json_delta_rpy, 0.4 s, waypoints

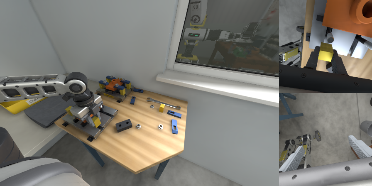R 269 -419 206, 0 0 -100, -7 -100 0, 110. L 271 344 80, 0 0 -100, 100 1 0, 29. Base. Camera 118 37 455, 71 34 -61, 43 -90 0

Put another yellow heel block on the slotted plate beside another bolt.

{"right": {"position": {"x": 0.0, "y": -0.1, "z": 0.0}}, "left": {"position": {"x": 0.4, "y": 0.2, "z": -13.9}, "rotation": {"roll": -0.6, "pitch": 0.1, "yaw": 0.1}, "grip": 0.00}, "base": {"forward": -0.2, "left": 0.0, "turn_left": 0.0}}
